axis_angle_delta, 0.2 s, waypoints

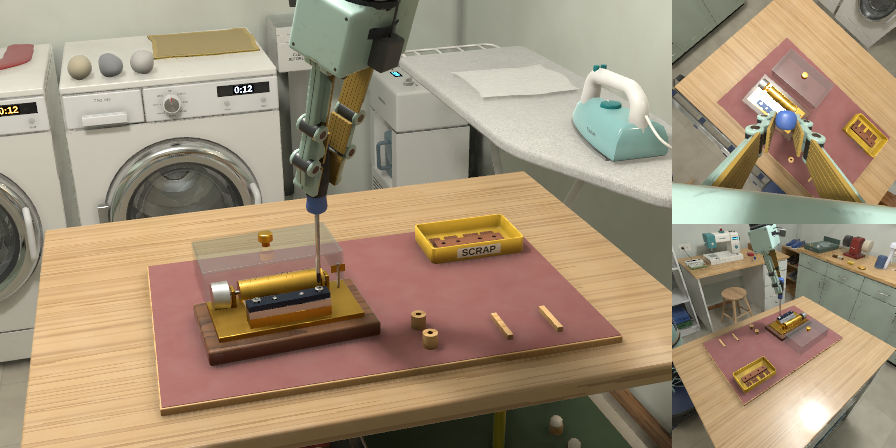R 575 -466 249, 18 -27 -95, -79 -61 3, 30. Camera 755 580 652, -17 -90 -41, -98 20 -3

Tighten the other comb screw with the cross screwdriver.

position: -0.1 -0.2 0.0; rotation: 0.03 0.00 1.00 9.7; gripper: 0.0
